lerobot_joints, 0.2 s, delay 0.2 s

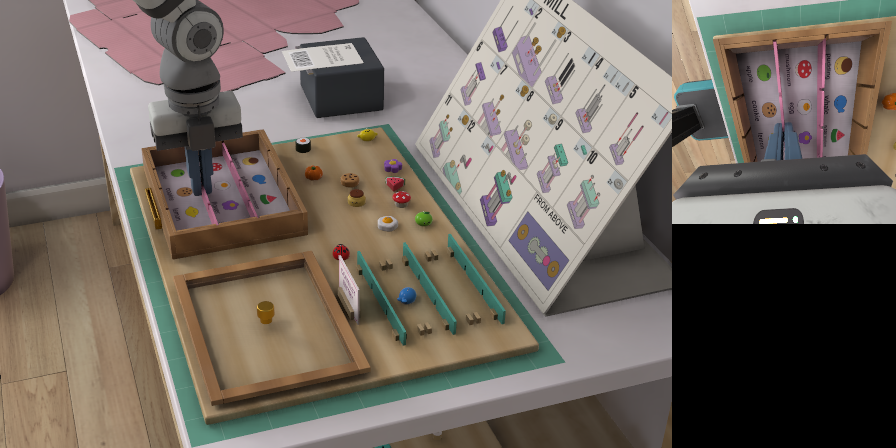R joints -17 33 119 1 29 -73, 499 134 44, 0 1 -100, 100 -3 0, 2. Torso joints 488. Base. Camera 281 -1076 795, 26 79 -56, 95 -32 -1
{"j1.pos": -16.8, "j2.pos": 32.7, "j3.pos": 118.7, "j4.pos": 1.0, "j5.pos": 28.5, "j6.pos": -72.5, "grip.pos": 2, "t1.pos": 487.8, "forward.pos": 0.0, "left.pos": 0.0, "turn_left.pos": 0.0}

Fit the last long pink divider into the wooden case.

{"j1.pos": -16.7, "j2.pos": 33.5, "j3.pos": 118.7, "j4.pos": 1.0, "j5.pos": 27.7, "j6.pos": -72.6, "grip.pos": 0, "t1.pos": 487.7, "forward.pos": 0.2, "left.pos": 0.0, "turn_left.pos": 0.0}
